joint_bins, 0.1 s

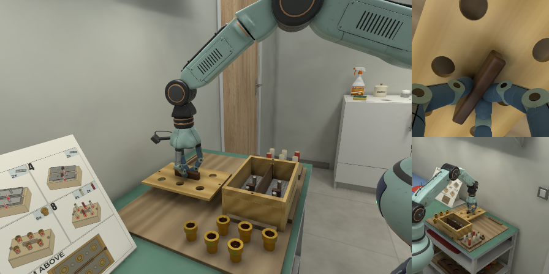R joints -27 55 69 -3 51 102, 555 291 82, 0 0 -100, 29 -96 0, 7, tips 0 -16 145, 6 7 142, -5 7 142. Torso joints 314. Base. Camera 42 701 399, 68 -66 -30, -71 -71 -5

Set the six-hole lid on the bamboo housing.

128 118 135 128 131 120 25 128 128 128 129 128 128 128 127 129 128 128 128 128
